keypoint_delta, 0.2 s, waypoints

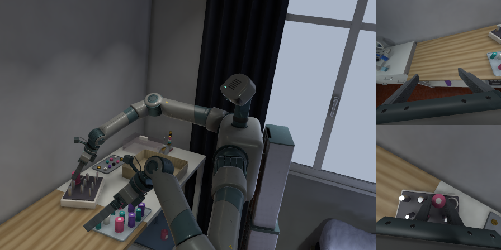R -495 956 1567, -44 90 1, 1 -1 100, 38. L -210 689 891, -68 73 -1, 22 22 95, 128. Base. Camera 1059, 4 36 93, 99 -10 0

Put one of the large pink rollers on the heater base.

R500506500500499489500500511 L500500500500500499500499500 B500500500
